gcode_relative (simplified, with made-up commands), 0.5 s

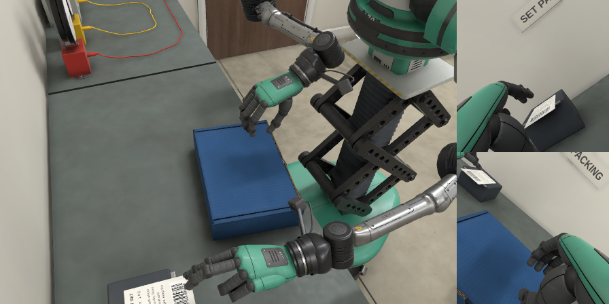R 482 123 134, 28 -1 -96, 96 1 28, 35, tips 15 22 124, 21 72 125, 4 72 126, -13 72 121, -28 74 110. L 707 396 82, 73 -10 -68, -67 9 -73, 96, tips 15 12 123, 24 -106 124, 6 -106 125, -10 -40 69, -21 -39 61. Base. Camera 797 648 687, -28 -64 -72, -92 40 1

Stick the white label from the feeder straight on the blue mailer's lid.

T1 G91 G1 X0.0 Y0.0 Z0.0 A0.0 B0.0 C0.0 S35.3
T2 G91 G1 X0.0 Y0.0 Z0.0 A0.0 B0.0 C0.0 S59.7
T2 M100 (thumb) 0.0 -21.8 1.3
T2 M100 (index) -0.1 23.6 0.0
T2 M100 (middle) 0.0 21.8 0.0
